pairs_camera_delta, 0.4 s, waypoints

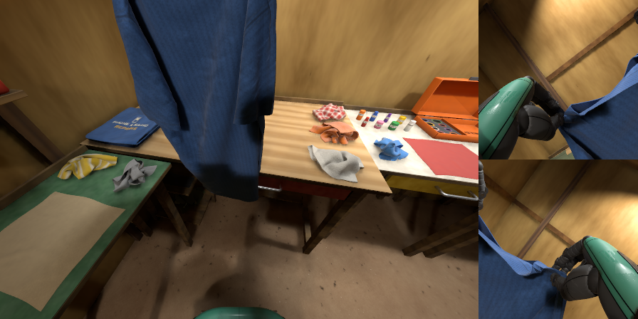R 6 -318 220, -16 5 99, -15 -99 2, 0, tips 17 46 121, 20 61 126, 3 60 125, -13 55 121, -28 56 109. L -197 -333 245, 23 8 97, -24 97 -2, 0, tips 15 -49 120, 17 -56 125, 3 -57 126, -13 -49 121, -28 -51 109. Base. Head 0 34. Camera 1282, 0 -73 -68

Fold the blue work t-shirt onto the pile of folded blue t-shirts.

R: position x=+1 y=+42 z=+48 rotation rx=-2.7 ry=+2.4 rz=+0.9 thumb thumb_x=+3 thumb_y=+24 thumb_z=-13 index index_x=+0 index_y=-21 index_z=-8 middle middle_x=+1 middle_y=-9 middle_z=-4 ring ring_x=+0 ring_y=+0 ring_z=+0 | L: position x=+3 y=+37 z=+53 rotation rx=-2.3 ry=+0.3 rz=+1.6 thumb thumb_x=+4 thumb_y=-20 thumb_z=-11 index index_x=+3 index_y=+19 index_z=-8 middle middle_x=+2 middle_y=+11 middle_z=-5 ring ring_x=+0 ring_y=+0 ring_z=+0 little little_x=+0 little_y=+0 little_z=+0 | base forward=+0 left=+0 turn_left=+0.0
